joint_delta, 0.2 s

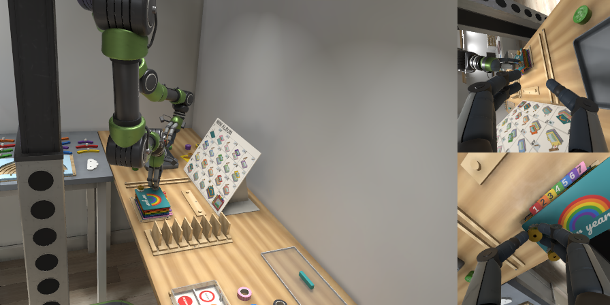R joints -64 2 78 -7 -41 -170, 287 187 873, 1 0 -100, -53 -84 0, 15, tips 0 -16 144, 12 15 146, -12 16 146. L joints 39 29 45 2 -94 -163, 400 434 950, -52 -69 -50, 24 45 -86, 40, tips 0 29 146, 12 -28 147, -12 -28 147. Torso joints 822. Base. Camera -83 -1160 1629, 41 82 -39, 91 -40 12

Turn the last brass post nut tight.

R476507492357460731485t500509497i500493497m500493498 L500500501500500500501t500499500i500501500m500501500 B500500500
